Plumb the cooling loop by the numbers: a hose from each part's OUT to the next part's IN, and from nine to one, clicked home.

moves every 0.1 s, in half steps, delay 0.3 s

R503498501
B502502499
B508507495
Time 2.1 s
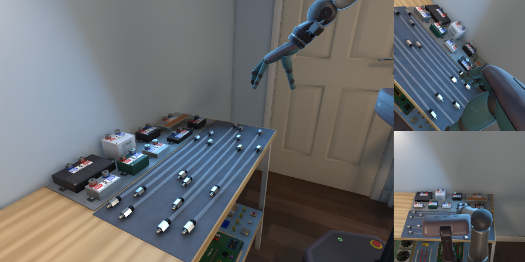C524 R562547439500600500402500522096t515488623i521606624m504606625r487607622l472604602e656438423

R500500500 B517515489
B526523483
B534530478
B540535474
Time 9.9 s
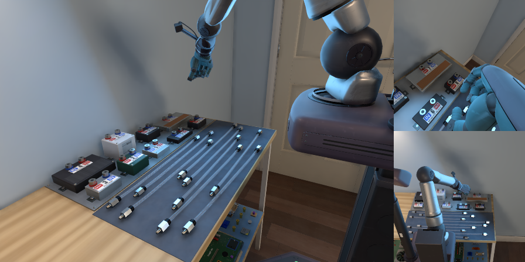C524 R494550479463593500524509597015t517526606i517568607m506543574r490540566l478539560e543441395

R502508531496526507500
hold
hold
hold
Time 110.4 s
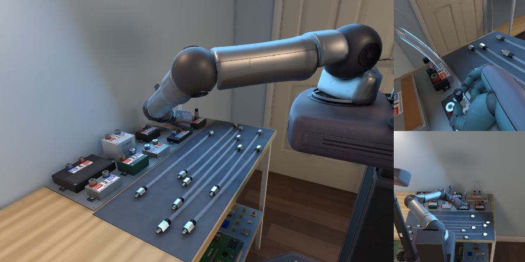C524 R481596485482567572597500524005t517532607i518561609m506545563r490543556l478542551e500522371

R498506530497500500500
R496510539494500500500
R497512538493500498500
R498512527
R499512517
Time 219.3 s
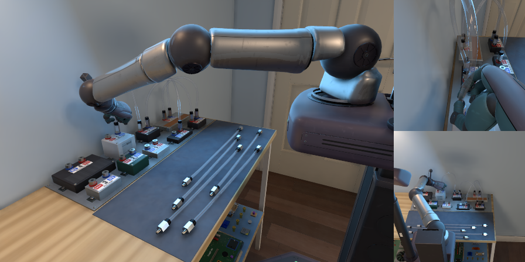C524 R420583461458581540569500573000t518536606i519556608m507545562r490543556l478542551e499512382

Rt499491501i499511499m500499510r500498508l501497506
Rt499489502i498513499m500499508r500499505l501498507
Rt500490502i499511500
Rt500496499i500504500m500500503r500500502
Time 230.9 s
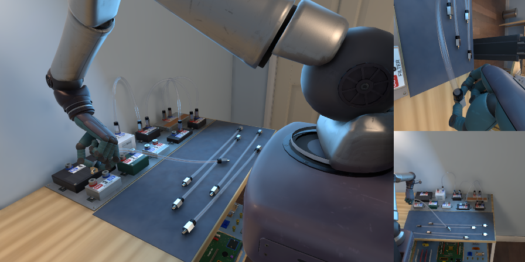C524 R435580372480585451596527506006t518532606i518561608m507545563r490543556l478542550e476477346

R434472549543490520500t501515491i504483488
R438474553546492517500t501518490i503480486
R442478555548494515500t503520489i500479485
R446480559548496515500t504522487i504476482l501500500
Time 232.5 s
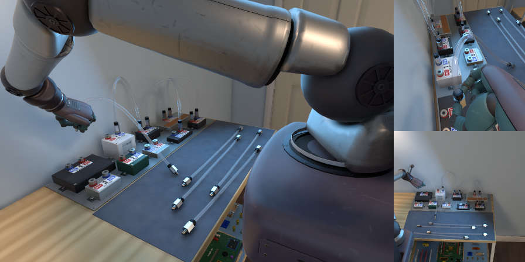C524 R408570418459580544585515551006t518532607i518561608m507546562r489544555l478542550e467492325

R547552596513502499500
R533560579
R518558557
R506540530
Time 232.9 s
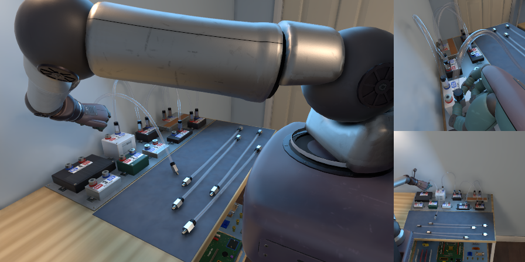C524 R415573434462568562586501551006t518532607i518561608m507546562r489544555l478542550e464504324

hold
hold
hold
hold
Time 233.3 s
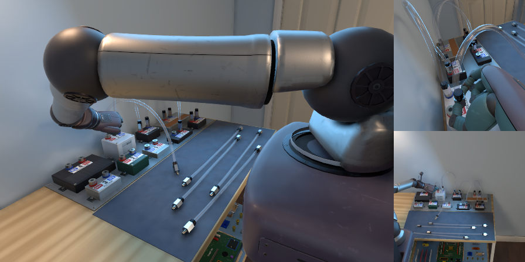C524 R419583445462567564586500551006t518532607i518561608m507546562r489544555l478542550e463513333

hold
hold
hold
R495502513499500496500
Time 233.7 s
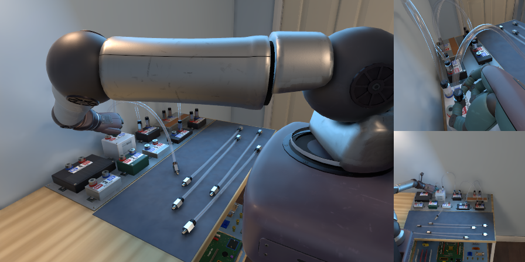C524 R419584445462567564586500551006t518532607i518561608m507546562r489544555l478542550e463514333

R488506522497500491500
R484512532496500490500
R482512531496500490500
R488512522496500493500
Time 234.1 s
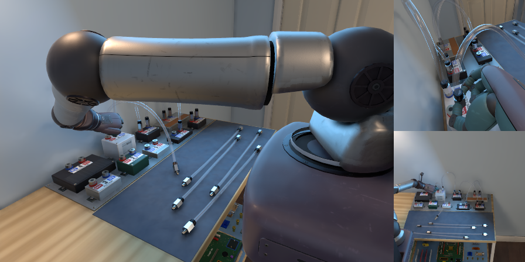C524 R418584446462567564586500551006t518532607i518561608m507546562r489544555l478542550e463514334

R494510514
Rt501524484i506476480
hold
hold
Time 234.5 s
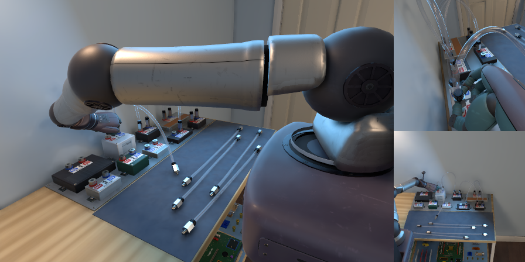C524 R415586451467571562586496551006t518532607i518561608m507546562r489544555l478542550e465519343

hold
hold
hold
R501500499
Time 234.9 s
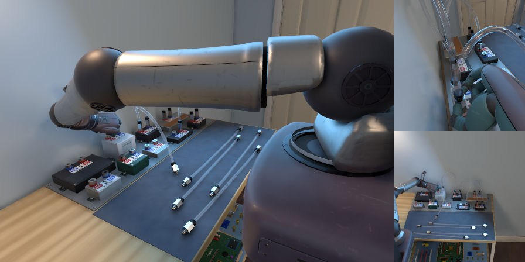C524 R415587451467571562586496551006t518532607i518561608m507546562r489544555l478542550e465520344

R501504499
R501510499
R503514500
hold
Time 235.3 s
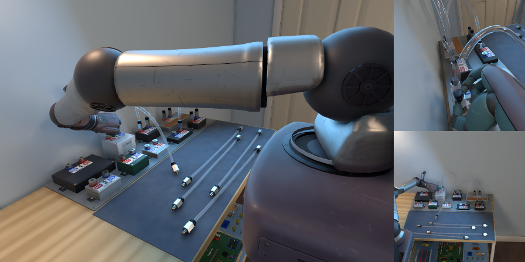C524 R415587451467571562586496551006t517532607i518561608m507546562r489544555l478542550e465520344

hold
R504504502
hold
hold
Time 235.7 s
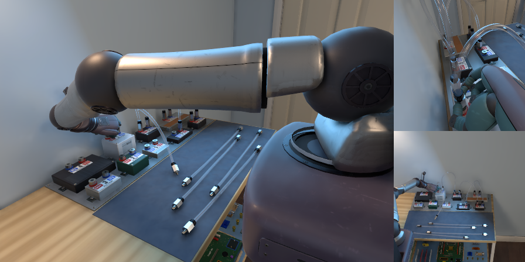C524 R414589451467571562586496551006t518532607i518561608m507546562r489544555l478542550e465521345

R504496502
R504490502
R504488502
hold
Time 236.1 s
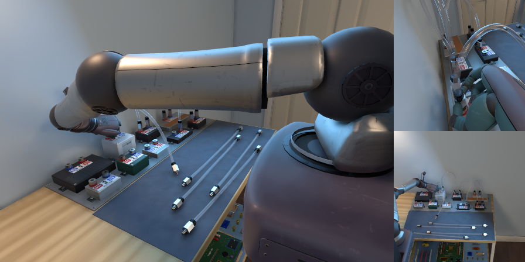C524 R414589451467571562586496551006t518532607i518561608m507546562r489544555l478542550e466521345

hold
hold
hold
hold
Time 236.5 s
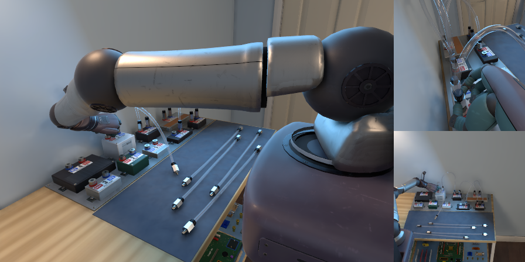C524 R415588451467571562586496551006t517532607i518561608m507546562r489544555l478542550e465520345

hold
R503502500
R503508500
R503512500
R503510500
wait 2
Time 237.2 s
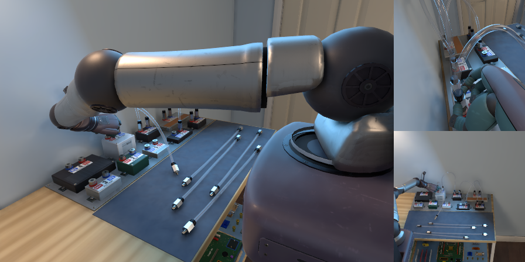C524 R415589451467571562586496551006t518532607i518561608m507546562r489544555l478542550e465521345

R504498502
R504492502
R504490502
hold
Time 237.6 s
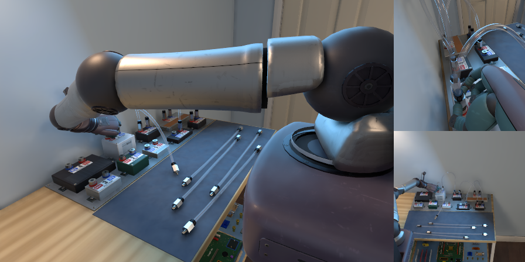C524 R414589451467571562586496551006t518532607i518561608m507546562r489544555l478542550e466521345

hold
R501496499
hold
hold
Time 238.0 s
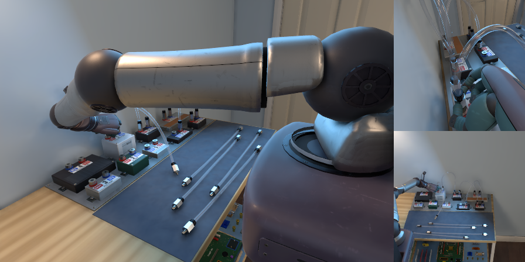C524 R415588451467571562586496551006t517532607i518561608m507546562r489544555l478542550e465520345

hold
R501498501
R503500503
R503506503
R504512502
R503510500
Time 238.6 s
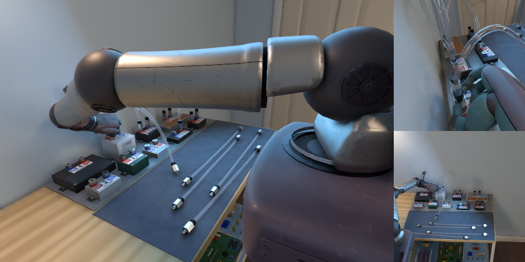C524 R415588451467571562586496551006t517532607i518561608m507546562r489544555l478542550e465520345

hold
hold
hold
hold
